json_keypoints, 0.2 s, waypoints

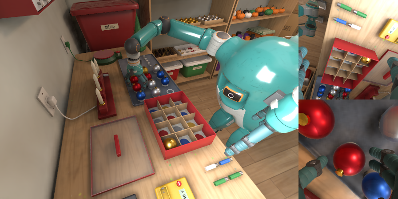R 548 -271 39, 0 -1 -100, -81 58 -1, 68, tips 0 -43 145, 12 42 147, -12 42 146. L 370 252 221, 9 -24 -97, 95 33 1, 126, tips 0 75 145, 12 -74 147, -12 -74 147. Base. Camera 655 364 534, -20 -70 -69, -95 30 -4
{"right": {"points": [547.4, -269.7, 158.7, 583.6, -296.6, 39.1, 512.3, -245.3, 38.3], "thumb": [0.0, -43.0, 145.5], "index": [11.5, 41.8, 146.6], "middle": [-11.5, 42.2, 146.3]}, "left": {"points": [359.1, 280.8, 336.6, 439.0, 275.4, 221.2, 301.0, 227.6, 220.3], "thumb": [0.0, 75.1, 145.4], "index": [11.5, -74.1, 146.5], "middle": [-11.5, -74.1, 146.5]}, "base": [0.0, 0.0, 0.000]}

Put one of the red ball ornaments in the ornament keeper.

{"right": {"points": [547.3, -269.8, 159.1, 579.2, -293.5, 39.5, 516.7, -248.5, 38.7], "thumb": [0.0, -35.0, 145.5], "index": [11.5, 33.8, 146.6], "middle": [-11.5, 34.2, 146.3]}, "left": {"points": [358.9, 280.7, 336.8, 438.9, 275.2, 221.4, 300.8, 227.5, 220.5]}, "base": [0.0, 0.1, 0.000]}
